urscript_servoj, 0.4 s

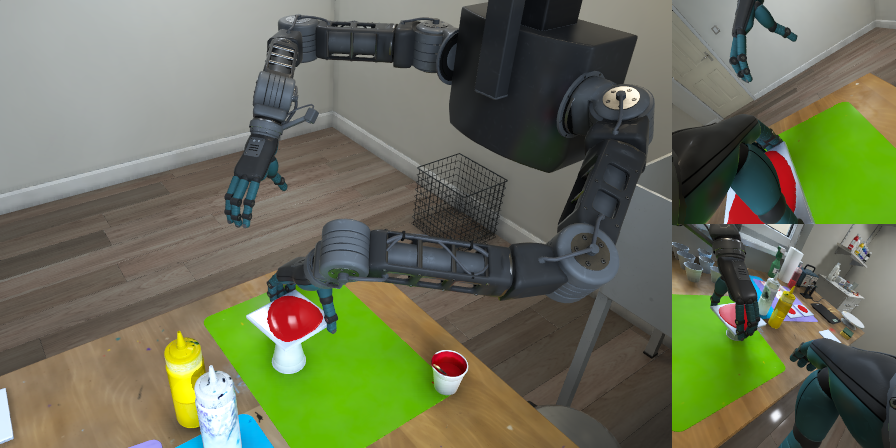R joints 89 49 -90 105 -105 55 -147, 572 -118 156, -5 8 -100, 87 50 0, 96, tips 14 -27 114, 21 121 115, 4 122 116, -13 122 112. L joints 63 30 -57 72 90 -74 -48, 618 110 85, -2 -2 -100, -17 99 -1, 96, tips 15 15 121, 21 -106 124, 4 -102 126, -12 -104 122. Torso joints 308. Camera 1007 754 773, -47 -68 -56, -83 56 2
servoj([1.5608, 0.8537, -1.5660, 1.8333, -1.8267, 0.9635, -2.5734]) # right
rq_move(0) # right
set_thumb([0.014, -0.027, 0.114]) # right
set_index([0.021, 0.121, 0.115]) # right
set_middle([0.004, 0.122, 0.116]) # right
set_ring([-0.013, 0.122, 0.112]) # right
servoj([1.1024, 0.5162, -0.9894, 1.2552, 1.5743, -1.3001, -0.8421]) # left
rq_move(0) # left
set_thumb([0.015, 0.015, 0.121]) # left
set_index([0.021, -0.106, 0.124]) # left
set_middle([0.004, -0.102, 0.126]) # left
set_ring([-0.012, -0.104, 0.122]) # left
set_torso([0.308])

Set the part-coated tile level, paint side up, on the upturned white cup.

set_thumb([0.015, -0.028, 0.114]) # right
set_index([0.021, 0.121, 0.114]) # right
servoj([1.0858, 0.5322, -0.9872, 1.2588, 1.5374, -1.2510, -0.7866]) # left
rq_move(17) # left
set_thumb([0.013, -0.001, 0.124]) # left
set_index([0.020, -0.096, 0.127]) # left
set_middle([0.005, -0.097, 0.126]) # left
set_ring([-0.011, -0.100, 0.123]) # left
